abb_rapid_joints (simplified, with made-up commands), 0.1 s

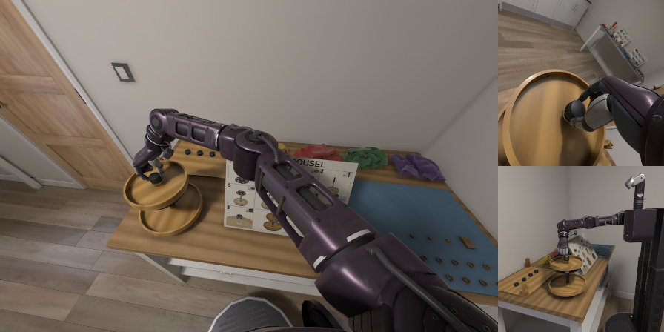R joints 85 -5 -84 46 107 -64 -45, 551 175 221, 0 0 -100, 0 100 0, 16, tips 10 20 105, 16 60 106, 5 37 59, -8 35 52, -18 34 47. Torso joints 748. Base. Head -16 46. Camera 130 -22 630, 67 -19 -72, -28 -96 0
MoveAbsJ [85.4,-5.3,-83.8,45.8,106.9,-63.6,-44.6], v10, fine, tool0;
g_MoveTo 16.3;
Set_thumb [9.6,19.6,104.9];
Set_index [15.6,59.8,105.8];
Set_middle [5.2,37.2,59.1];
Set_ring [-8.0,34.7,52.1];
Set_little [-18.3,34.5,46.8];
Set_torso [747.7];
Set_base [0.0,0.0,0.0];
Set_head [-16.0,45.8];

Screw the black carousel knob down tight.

MoveAbsJ [85.5,-5.0,-83.9,46.3,106.8,-63.5,-44.2], v20, fine, tool0;
g_MoveTo 2.0;
Set_thumb [14.6,19.6,104.9];
Set_index [11.6,59.7,105.8];
Set_middle [5.2,37.2,59.2];
Set_ring [-8.0,34.7,52.2];
Set_little [-18.2,34.5,46.8];
Set_head [-16.2,45.9];
